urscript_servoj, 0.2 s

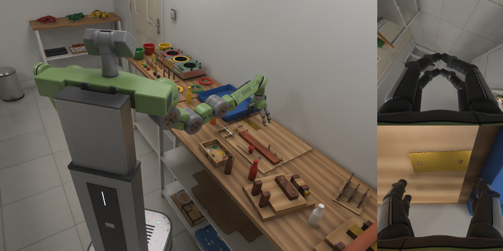R joints 41 56 30 21 37 -115 -49, 586 -637 55, 16 -15 -97, 70 72 0, 126, tips 19 -74 147, 18 74 147, -18 74 147, -18 -74 146. L joints 65 -21 84 87 79 -140 -24, 357 549 186, 61 35 -71, -74 57 -35, 0, tips 18 8 146, 18 -5 146, -18 -6 146, -18 7 145. Torso joints 584. Base. Camera -829 -497 961, 79 16 -59, 23 -97 4
servoj([0.7123, 0.9766, 0.5233, 0.3590, 0.6500, -2.0008, -0.8524]) # right
rq_move(0) # right
set_thumb([0.019, -0.074, 0.147]) # right
set_index([0.018, 0.074, 0.147]) # right
set_middle([-0.018, 0.074, 0.147]) # right
set_ring([-0.018, -0.074, 0.146]) # right
servoj([1.1378, -0.3719, 1.4724, 1.5134, 1.3808, -2.4354, -0.4243]) # left
rq_move(255) # left
set_thumb([0.018, 0.008, 0.146]) # left
set_index([0.018, -0.005, 0.146]) # left
set_middle([-0.018, -0.006, 0.146]) # left
set_ring([-0.018, 0.007, 0.145]) # left
set_torso([0.584])
set_base([0.000, 0.000, 0.0000])

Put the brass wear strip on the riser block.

servoj([0.7133, 0.9856, 0.5173, 0.3574, 0.6608, -2.0131, -0.8994]) # right
rq_move(9) # right
set_thumb([0.019, -0.065, 0.147]) # right
set_index([0.018, 0.068, 0.147]) # right
set_middle([-0.018, 0.067, 0.147]) # right
set_ring([-0.018, -0.067, 0.146]) # right
set_thumb([0.018, 0.006, 0.145]) # left
set_index([0.018, -0.002, 0.144]) # left
set_middle([-0.018, -0.003, 0.145]) # left
set_ring([-0.018, 0.003, 0.144]) # left
set_base([0.000, 0.000, 0.0001])
